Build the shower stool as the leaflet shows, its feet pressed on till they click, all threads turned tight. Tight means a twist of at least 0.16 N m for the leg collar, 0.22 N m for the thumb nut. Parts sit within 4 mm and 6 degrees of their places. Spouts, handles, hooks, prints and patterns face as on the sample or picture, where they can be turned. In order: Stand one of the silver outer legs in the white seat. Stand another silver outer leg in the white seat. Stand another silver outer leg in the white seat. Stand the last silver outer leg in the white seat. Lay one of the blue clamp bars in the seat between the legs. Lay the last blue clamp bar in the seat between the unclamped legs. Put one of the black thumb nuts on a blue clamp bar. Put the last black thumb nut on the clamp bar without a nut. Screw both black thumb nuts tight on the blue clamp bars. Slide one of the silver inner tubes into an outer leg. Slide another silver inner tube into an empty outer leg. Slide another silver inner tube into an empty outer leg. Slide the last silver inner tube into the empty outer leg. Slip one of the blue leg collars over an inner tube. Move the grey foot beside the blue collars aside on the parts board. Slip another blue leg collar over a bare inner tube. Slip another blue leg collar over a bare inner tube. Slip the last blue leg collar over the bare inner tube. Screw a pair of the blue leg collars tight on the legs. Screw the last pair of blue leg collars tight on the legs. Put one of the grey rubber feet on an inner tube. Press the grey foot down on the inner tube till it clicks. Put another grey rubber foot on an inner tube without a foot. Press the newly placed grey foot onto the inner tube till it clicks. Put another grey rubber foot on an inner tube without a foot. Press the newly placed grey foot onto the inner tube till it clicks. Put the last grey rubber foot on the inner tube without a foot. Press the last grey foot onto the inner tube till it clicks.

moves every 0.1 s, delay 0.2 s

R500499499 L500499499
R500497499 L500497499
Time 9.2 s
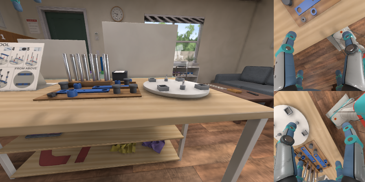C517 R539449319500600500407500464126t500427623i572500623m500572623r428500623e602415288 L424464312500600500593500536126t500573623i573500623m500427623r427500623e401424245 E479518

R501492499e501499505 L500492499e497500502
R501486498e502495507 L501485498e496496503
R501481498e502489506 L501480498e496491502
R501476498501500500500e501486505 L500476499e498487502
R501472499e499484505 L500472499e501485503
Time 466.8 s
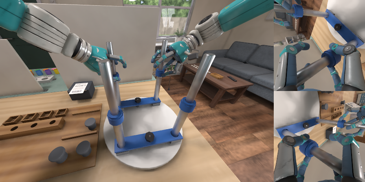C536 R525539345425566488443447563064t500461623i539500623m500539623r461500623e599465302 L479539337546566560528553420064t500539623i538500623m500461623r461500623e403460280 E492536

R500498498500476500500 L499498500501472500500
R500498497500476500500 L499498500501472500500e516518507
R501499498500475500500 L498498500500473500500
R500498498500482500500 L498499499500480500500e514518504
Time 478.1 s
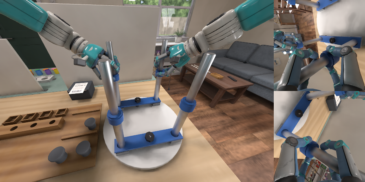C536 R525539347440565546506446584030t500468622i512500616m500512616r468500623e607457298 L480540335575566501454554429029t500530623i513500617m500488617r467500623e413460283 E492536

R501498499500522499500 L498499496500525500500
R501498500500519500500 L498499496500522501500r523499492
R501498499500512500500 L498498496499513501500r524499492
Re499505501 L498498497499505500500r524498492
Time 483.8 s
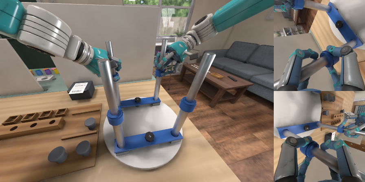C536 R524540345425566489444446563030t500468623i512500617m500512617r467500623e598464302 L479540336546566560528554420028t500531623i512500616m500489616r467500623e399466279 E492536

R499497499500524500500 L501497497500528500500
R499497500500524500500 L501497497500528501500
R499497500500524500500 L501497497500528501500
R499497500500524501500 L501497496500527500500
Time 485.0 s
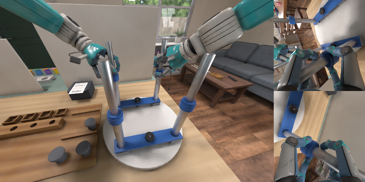C536 R525540347454565560529447580030t500468623i512500617m500512617r468500623e605459299 L480540334572566478434554447028t500530622i512500616m500489616r467500623e421466286 E492536

R501498499501507499500
hold
L499499496499500501500
L500498498500500500500
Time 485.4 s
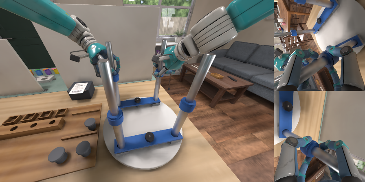C536 R526540347466566567542447573030t500468623i512500617m500512617r468500623e601460301 L480540333566566464425554461028t500530622i512500616m500489616r466500623e432477286 E492536

hold
Lr524499492
Lr524499492
Lr524499492
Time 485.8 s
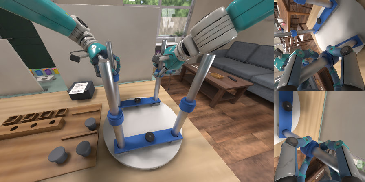C536 R526540348466565567542447573031t500468623i512500617m500512617r468500623e601461301 L480540333566566464425554462028t500530622i512500616m500489616r467500623e432477286 E492536

Rt500508498r513500497 Lt500492498r514499496
R501498500500499500500t500501500r501500500 L499498497499499501500t500499500r501500500
Rt500499500i501500500m500501500r499500500 L499499497499498501500t500501500i501500500m500499500r499500500
R501498499500499500500t500498500i503500501m500503501r498500500 L499499498t500502500i503500501m500497501r498500500
R501499499500494499500t500497500i505500501m500505501r497500500 L499499499500494500500t500504500i505500501m500495501r498500500e486493501
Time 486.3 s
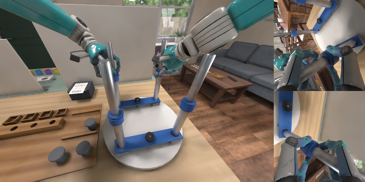C536 R526540348465565567542447573032t500467623i512500617m500512617r467500623e601460301 L480540333566566464425554461029t500531623i512500616m500489616r465500623e431476287 E492536

R500499498500486499500t500494500i513500503m500513503r493500500 L500499499500485500500t500507500i513500503m500487503r494500500
R499499498500480500500t500493499i520500504m500519504 L500498500500477501500t500508500i519500505m500480505r493500500
R499498498500477500500i519500504m500519505r498500500 L501498500500474500500t500503500i518500505m500481505r493500500
R500498498500476500500t500501500i514500503m500514503 L502498500500473500500i514500504m500485504r499500500
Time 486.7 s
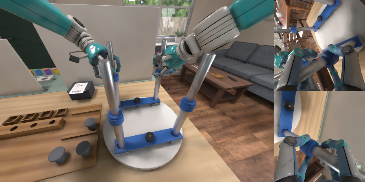C536 R526540348459566563534447577041t500462623i517500619m500517618r463500623e603459300 L480540333570565471430554453038t500535623i517500618m500484617r462500623e425471286 E492536

R499498499501475500500i508500502m500508502 L501498500500473500500i509500502m500491502r503500500
R499499498501475500500i505500501m500505501 L501498500500473500500m500495501r505500500
R499498498500476500500 L501498500500472500500
R500498498499476500500t500501500 L501498501501472500500m500498500
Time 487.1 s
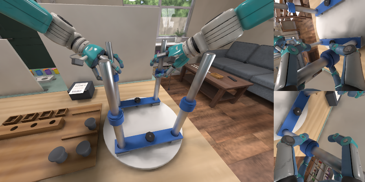C536 R525540347440566546506446584063t500460623i536500623m500536623r461500624e607458298 L480540334575566500454553429061t500539623i536500623m500464623r457500623e412461283 E492536

R500498498500476500500 L500498501501473500500i501500500
R500498497500476500500e495509504 L499498501500473499500
R500498497500476500500 L499499501500472499500
R500499498500476500500 L499499501500472500500
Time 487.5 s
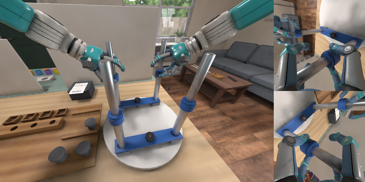C536 R524540346428566522475446581064t500461623i538500623m500538623r461500624e606457299 L480540335569566531486553417063t500539623i538500623m500462623r461500623e404457280 E492536

R499498498500475501500 L499498501500473500500
R500499498500475500500 L499498501500472500500
R500499498500476500500 L499499500500472500500
R500498498500476500500 L499499500500472500500e513516506
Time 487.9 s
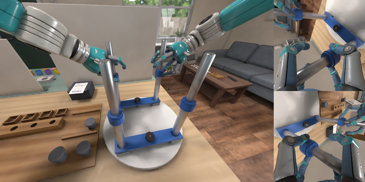C536 R524539345425566495448446567064t500461623i538500623m500538623r461500624e601462301 L479540336551566555521553418064t500539623i538500623m500461623r461500623e399463278 E492536

R500498497500476500500 L499499500500472500500
R500498497500476500500 L499498501500472500500
R501499498500476500500 L499499500500472500500e526512509
R500499499500479500500 L499499500500476500500
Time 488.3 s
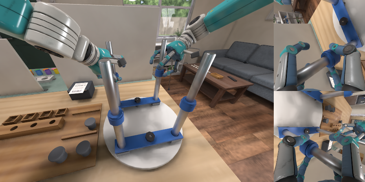C536 R524539344432566468428446544064t500461623i538500623m500538623r461500624e591468305 L478540337525566571552553433064t500539623i538500623m500461623r461500623e404470281 E492536

R500498498500488500500 L499498499500486500500
R500498498500496500500
L500498499
hold
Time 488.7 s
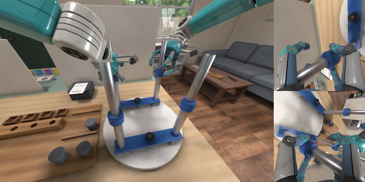C536 R525540343443565450419446522064t500461623i538500623m500538623r461500624e578476306 L477540337501566575571553453064t500539623i538500623m500461623r461500623e412474283 E492536

Rt500506500i494500500m500494500r506500500 Lt500495500i494500500m500506500r506500500
R500499500500501500500t500507500i495500500 L500499499501501501500t500494500
R500498499500502500500t500505499i492500498m500492498r508500498 L500498498501502501500t500495499i492500498m500507498r508500498
R500498499t500507498i487500496m500487496r515500496 L501498498500502500500t500492498i487500496m500513497r514500496
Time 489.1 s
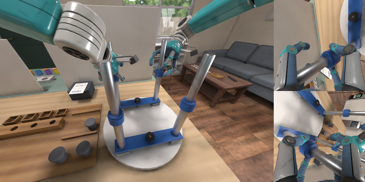C536 R525540343443565450419446522062t500462623i538500623m500538623r462500624e577476307 L477540337500566575571553453062t500538623i538500623m500462623r462500623e412475283 E492536

R500498499500504500500t500512496i481500493m500481493r522500492 L501498499500505500500t500488496i481500493m500519494r522500493
R500498499500513500500t500511496i485500495m500485495 L501497498500515500500i485500495
R500497499500521500500t500515495i487500495m500487495r524500492 L501497498501523500500t500485496i487500496m500514495r524500492e478490493
R500497498500524500500i493500498m500493498 L502497498501527500500i493500498m500507498
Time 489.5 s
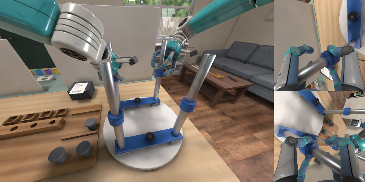C536 R525540343442566452419446525042t500468622i524500620m500524620r467500623e579475306 L477541337503566575568554450043t500532622i524500620m500475620r466500623e411474283 E492536

R500497499500525500500i496500500r523500493 L501496498501528500500i496500499
R500497499500525500500t500514496i499500501m500499501r523500492e527481492 L501496498500528500500i499500500e483484493
R500497499500524500500 L501497498500528501500
R500497499500524500500 L501497498500528501500
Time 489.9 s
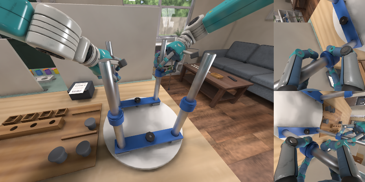C536 R524540344429566473432447550029t500469622i512500616m500512616r467500623e594467304 L478540337530566569546554429030t500531623i512500616m500488616r467500623e401470279 E492536

R500497499500525500500 L501497497500528500500
R500497499500525500500 L501497497500528500500
R500497499500524500500 L501497497500527500500
R500498499500524500500 L501497497500527500500
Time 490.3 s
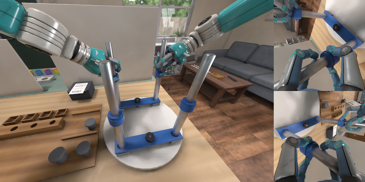C536 R524540345425566504457447573029t500469623i512500617m500512617r467500623e604460300 L479541336558566548509553416029t500531623i512500616m500488616r467500623e400461279 E492536

R500498500500524500500 L500497496500528500500e518495507
R500497500500524500500 L500498496500528500500e517501506
R500498500500524500500 L500498496500528501500
R501498500500524500500 L499498496500528501500
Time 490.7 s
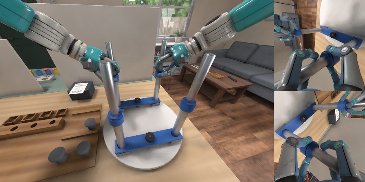C536 R524540346429566527482447583029t500469623i512500617m500512617r467500623e607458298 L480541335571565525480554418029t500531623i512500616m500488616r466500623e406457281 E492536

R501498500500524500500 L499498496500528500500
R501498500500525500500 L498498496500527500500
R501498499500524500500 L498499496500527501500
R501498499501523499500e486503507 L498499497499526501500
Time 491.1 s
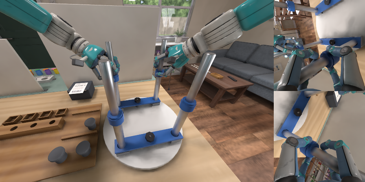C536 R525540347443566550512447584030t500469623i512500617m500512617r468500623e606458298 L480540334575566494448554434029t500530623i512500616m500488616r466500623e415461284 E492536

R501498500501521499500r522499492 L498499497499523500500
R501498500500513500500r522499492 L497499496500514500500
R502498499500505500500r522499492
Rr522498492 L498498497499501501500
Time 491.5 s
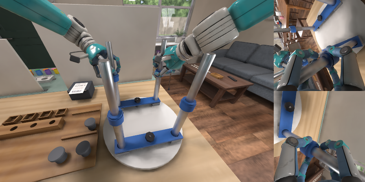C536 R525540348463566566539447575030t500469623i512500617m500512617r468500623e601460301 L480540333568566467427554458028t500530623i512500616m500488616r466500623e429474286 E492536

R501498499r522498492 Lm500499501r525499492
Rr522498492 Lr525498491
Rr522498492 L500498498500500500500r525498491
Rr522498492 Lr525498492
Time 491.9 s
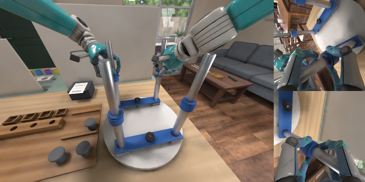C536 R525540348466566567543447573030t500468623i512500617m500512617r468500623e601460301 L480540333566566463425554462028t500530623i512500616m500488616r466500623e432476286 E492536

Rr522498492 Lr525498492
Rr522498492 Lr525498492
Rr522498492 L500498499500500500500r525498492
Rr522498492 Lr525498492
Rr522497492 Lt500487495r524497492
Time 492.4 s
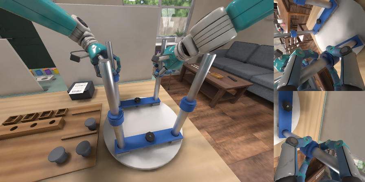C536 R525540348466566567543447573030t500468623i512500617m500512617r468500623e601460301 L480540333566566463425554462029t500530623i512500616m500487617r466500623e432477286 E492536

Rr522497492 Lr524497492
Rr522497493 Lr524497492
Rt500508498r511498497 L500498498t500493498r513499497
Rt500499500r501500500 L499498497499498500500t500499500r501500500
R501498500500498500500t500499500i502500500m500502500r499500500 L498499497499497501500t500501500i502500500m500498500r499500500
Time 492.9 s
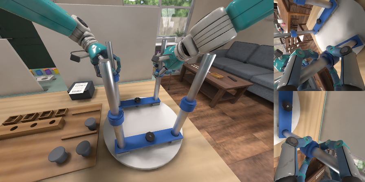C536 R525540348466566567543447573030t500468623i512500617m500512617r468500623e601460301 L480540333566566463425554462029t500530623i512500616m500487617r466500623e432477286 E492536

Rt500498500i503500501m500503501r498500500 Lt500503500i503500501m500497501r498500500
R501499498500493499500t500497500i505500501m500505501r497500500 L499499498500493501500t500504500i505500501m500496501r498500500
R500499498501485499500t500493500i515500503m500515503r492500500 L499500499500483500500t500508500i515500503m500485503r494500499
R499498498501479500500t500492499i519500504m500520504r494500499 L500498500500476500500t500505500i519500505m500481504r494500499
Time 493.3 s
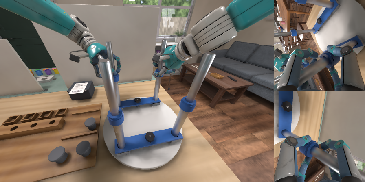C536 R525540348464566566541447574035t500465623i514500617m500514617r465500624e601460301 L480540333567566465426553459033t500532623i514500617m500486617r462500624e430475287 E492536

R500499498500476500500t500493499i518500504m500518504r498500499 L501497500500473500500i518500505m500482504r494500499
R500498498500475500500t500499500i513500503m500513503r501500500 L502497500500472500500t500501500i513500504m500487503r498500500
R499498499500476500500t500504501i508500502m500508502 L501498500500472499500i508500502r503500500
R498498499500476500500 L501498501500473499500m500496501r505500500
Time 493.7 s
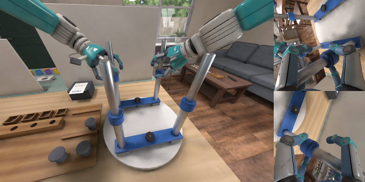C536 R525540348446566552516446583062t500457622i532500622m500532622r460500623e606459299 L480540334575566491445553436057t500538623i532500622m500468622r456500623e417464285 E492536

R499498498500476500500 L500498501500473500500i503500500
R500498497500475500500t500501500 L500498501500473500500m500498500r503500500
R500498497500475500500i501500500m500501500e496506503 L500498500500472500500
R499499498500476500500 L500499501500472500500
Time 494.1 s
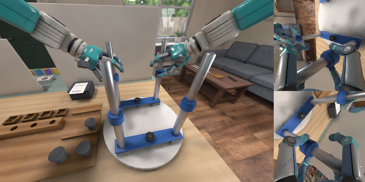C536 R524540347431566530485446583063t500461623i538500623m500538623r461500623e607457298 L480540335572566521475553419063t500539623i538500623m500462623r460500623e408458281 E492536

R500499498500476500500 L500499501500473500500
R500498498500476500500 L499498501500473500500
R500498497500476500500 L498498501500472500500
R499498497500476500500 L498499501501472500500
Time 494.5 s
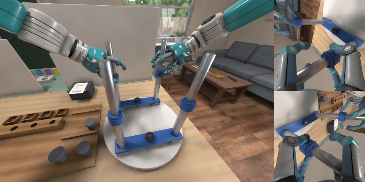C536 R524540346425566504457446572064t500461623i538500623m500539623r461500623e604460300 L479540336558566548509553416064t500539623i539500623m500461623r461500623e401460279 E492536

R500498498500475500500 L499499500501472500500e506521503
R500499498499476500500 L499498500500472500500
R500499498500476500500 L499498501500472500500
R501499498500476500500 L499500500500472500500e523514509
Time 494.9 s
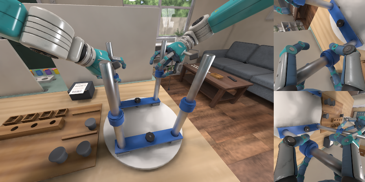C536 R524540345429566476433447552064t500461623i538500623m500539623r461500623e596466303 L478541336534566567542553427064t500539623i539500623m500461623r461500623e400470279 E492536

R501498499500476500500 L499499500500472500500
R501498498500480500500 L499498500500478500500
L499498499500488500500
R500498498500497500500
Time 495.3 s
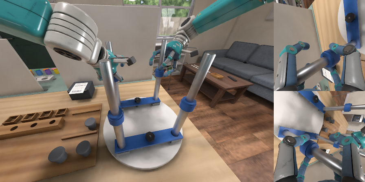C536 R525540344442566451419447524064t500461623i538500623m500539623r461500623e578475306 L477540337503566575569553451064t500539623i539500623m500461623r461500623e411476283 E492536

hold
hold
R499499500500501500500t500508500i493500500m500493500r508500500 L500499500500501500500t500492500i493500500m500507500r508500500
R499499499500502500500t500502500i497500500m500497500r503500500 L500499499500502500500t500498500i498500500m500502500r502500500
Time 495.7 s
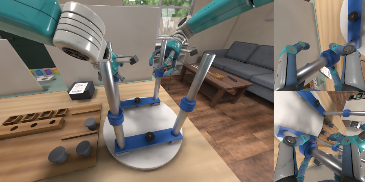C536 R525540343444566450418446522064t500461623i538500623m500539623r461500623e577476307 L477540337500566575571553453064t500539623i539500623m500461623r461500623e411476283 E492536

R500499499500502500500t500507498i490500498m500490498r511500498 Lt500494498i490500498m500509498r509500498
R500499499500503500500t500512496i483500495m500483495r518500494 L501498499501503500500t500491497i485500496m500515496r516500495
R500499499500511500500t500516495i479500493m500479493r523500492 L501498499501513500500t500486496i480500494m500520494r522500493e489492497
R500498499500520500500t500514496i485500495m500485495 L501497498501523501500
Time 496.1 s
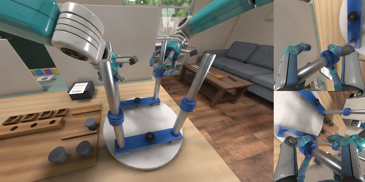C536 R524540344443566451419447524052t500466623i532500622m500532622r466500623e578476307 L477540337502566575570553452053t500534622i532500622m500467622r465500623e411476283 E492536

R500497499500524500500t500516496i490500497m500490497r522500493 L501496498501527501500t500485496i488500496m500512496r523500493
R500497499500524500500i496500499m500496499 L501496498500528500500i494500498m500506498
R499497499500524500500t500515495e527481492 L501496498500528500500e483484493
R499497499500525500500 L501497498501528500500i499500500m500501500r524500492e488481495
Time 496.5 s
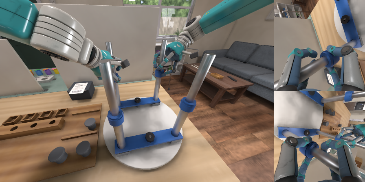C536 R524540344430566472431447548031t500468623i513500616m500513616r467500623e593468304 L478541336529566570547553430031t500531623i513500617m500486616r466500623e401472279 E492536

R500497499500525500500 L501497498501528500500
R500498499500524500500 L502497498500528501500
R500498499500524500500 L502497497500528501500
R500498500500524500500 L502497497500528500500
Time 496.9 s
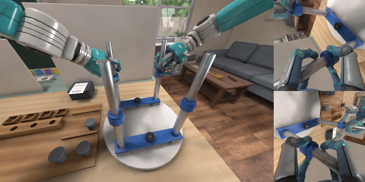C536 R524540345425566496450447568031t500468623i513500616m500513616r467500623e600463302 L479541336552565555520554418030t500531623i512500616m500487616r467500623e398466278 E492536

R500498500500524500500 L501497497500528500500
R500498500500524500500 L501497497500528500500
R500498500500524500500 L501498496500527500500
R500498500500524500500 L501498496500527501500
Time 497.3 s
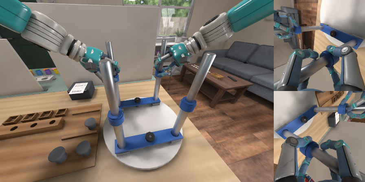C536 R524540346428566522476447581031t500468623i513500616m500513616r467500623e606458299 L479541335569566530485554417030t500531623i512500617m500487616r466500623e404457280 E492536

R500498500500525500500 L501498496499528501500
R501498500500524500500 L500498496499528500500
R501498499500524500500 L499499496499528500500
R501498500501524500500e491505505 L499499496500527500500
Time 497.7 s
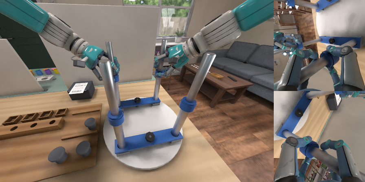C536 R524540347441566546507447584031t500468623i513500616m500513616r467500623e606457298 L480541334575566500453553430030t500531623i512500617m500487616r466500623e413458283 E492536

R501498500501523500500 L499499496500526500500
R501498499500522500500 L499499496500524500500
R501498499500515500500 L499499496499517501500r524499491
Lr524499491
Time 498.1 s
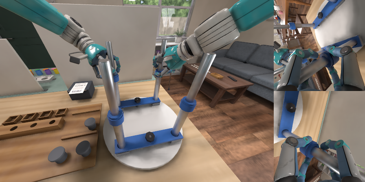C536 R525540348460566564535447577031t500468623i513500616m500513616r468500623e603459300 L480540333570566471430554454030t500530623i512500617m500487616r466500623e425469286 E492536

L499499496r524498491
Lr524498491
L500498498500500500500r524498491
Lr524498491
Lr524498492
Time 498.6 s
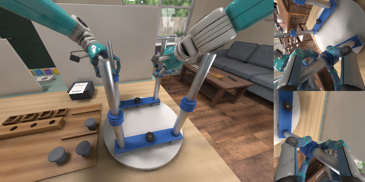C536 R525540348466566567542447573031t500468623i513500616m500513616r468500623e601460301 L480540333565566464425553462029t500530623i512500617m500487616r466500623e432476286 E492536

R501498499500501500500 Lr524498492
Lr524498492
L500498498500500500500r524498491
Lr524497491
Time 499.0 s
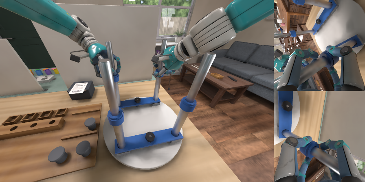C536 R525540348466566567543447573031t500468623i513500616m500513616r468500623e601461301 L480540333565566464424554462029t500530623i512500617m500487616r466500623e432476286 E492536

Lr524497491
Lr524497491
Rt500510497r514500496 Lt500492497r515498496
R500498499500499500500t500502500r502500500 L499498497499498500500t500499500r503500500
R500498499500498500500t500499500i501500500m500501500r499500500 L499499496498497500500t500501500i501500500m500499500r499500500
Rt500498500i503500501m500503501r498500500 Lt500502500i503500500m500497500r498500500
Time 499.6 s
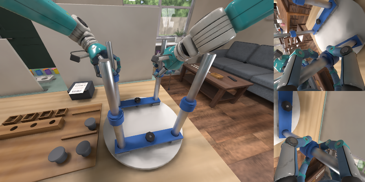C536 R525540348466566567543447573032t500467623i513500616m500513616r468500623e601461301 L480540333565566464425554462030t500531623i512500617m500487616r465500623e432476286 E492536

R500499499501495499500t500497500i504500501m500504501r497500500 L499500498499494500500t500504500i504500501m500496501r498500500e486494499
R500499498501487500500t500495500i511500503m500511503r494500500 L499500499500485500500t500506500i511500503m500489503r496500500
R500499498500480500500t500493500i518500505m500518505r493500500 L500499499500477500500i518500505m500482505r494500500
R500499498500476500500i519500505m500518505r496500500 L501497499500473500500t500504500i519500505m500482505r494500499
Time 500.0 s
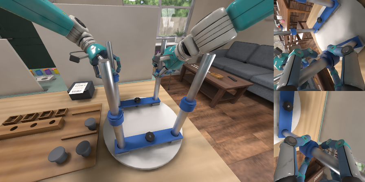C536 R525540348462565565537446576038t500464623i515500617m500516617r464500623e601460301 L480541333568566468428554456036t500534623i515500617m500484617r461500623e429474287 E492536

R499498498500475500500t500499500i515500504m500515504r500500499 L501497500500472500500i515500503m500485503r497500499
R499498498500476500500t500503500r501500500 L501498501500472500500i509500502m500491502r501500500
R499498499500476500500t500503500i505500501m500505501r501500500 L501498501500473500500i505500501r504500500
R499498499500476500500m500503500 L500497501500473500500m500497501r505500501
